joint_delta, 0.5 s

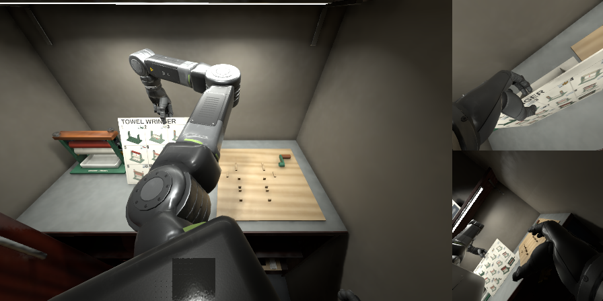R joints -31 13 -3 139 -86 58 -162, 198 -21 182, -28 96 6, 96 27 3, 96, tips 15 -12 123, 21 106 124, 4 106 125, -13 107 122, -28 104 102. L joints 108 44 73 82 -95 -92 -63, 57 707 252, -20 -44 -87, -37 -79 49, 31, tips 15 -23 124, 24 -69 125, 6 -70 125, -10 -40 66, -21 -39 59. Torso joints 387. Base. Head 63 41. Camera 27 78 587, 34 67 -66, 89 -45 0

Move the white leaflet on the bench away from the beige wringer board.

L500500500500500500500489t499494500i500504500m500507500r500500500l500500500 B500500500
